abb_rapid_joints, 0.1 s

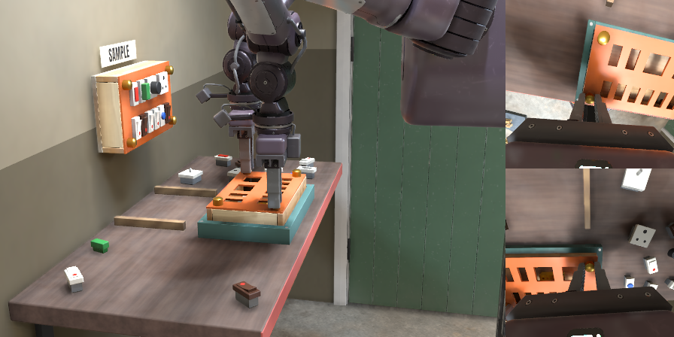R joints 115 21 -128 107 -57 15 -13, 448 -94 72, 0 0 -100, 8 -100 0, 18. L joints 110 31 -119 128 -65 3 10, 343 101 72, 0 0 -100, 12 -99 0, 17. Torso joints 750. Base. Camera 98 1119 432, 26 -93 -28, -96 -26 -3
T_ROB_R: MoveAbsJ [115.4,21.2,-128.1,106.7,-56.6,15.0,-12.7], vmax, fine, tool0;
T_ROB_R: g_MoveTo 17.5;
T_ROB_L: MoveAbsJ [110.5,30.5,-118.7,127.7,-65.2,3.3,10.2], vmax, fine, tool0;
T_ROB_L: g_MoveTo 17.5;
Set_torso [749.8];
Set_base [0.0,0.0,0.0];

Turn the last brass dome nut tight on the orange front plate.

T_ROB_R: MoveAbsJ [112.8,22.7,-125.2,106.1,-59.6,13.4,5.3], vmax, fine, tool0;
T_ROB_R: g_MoveTo 13.5;
T_ROB_L: MoveAbsJ [112.2,29.2,-120.9,127.9,-63.1,3.4,-8.4], vmax, fine, tool0;
T_ROB_L: g_MoveTo 13.4;
Set_base [0.1,0.0,0.0];
